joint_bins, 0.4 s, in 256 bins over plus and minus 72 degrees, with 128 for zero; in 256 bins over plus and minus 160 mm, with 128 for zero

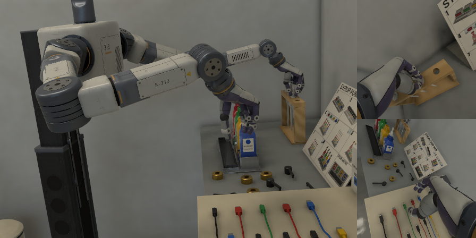R joints 66 63 -59 98 94 -65 -23, 560 -280 271, 0 1 -100, 61 79 1, 53, tips 15 13 124, 24 81 126, 7 81 125, -10 40 66, -21 39 59. L joints 58 40 -28 50 44 -64 3, 722 499 198, 0 0 -100, -98 -19 0, 7, tips 15 -33 124, 24 -53 126, 6 -56 125, -10 -40 60, -21 -40 54. Torso joints 734. Base. Camera 667 -1284 587, -24 94 -26, 97 23 -9

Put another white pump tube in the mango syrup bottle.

128 128 128 128 128 128 128 141 128 128 128 128 128 128 128 128 128 128 128 128 128 128 128 129 128 128 128 128 127 128 0 129 126 127 128 129 128 128 129 128 128 127 127 128 127 126 128 128 128 128
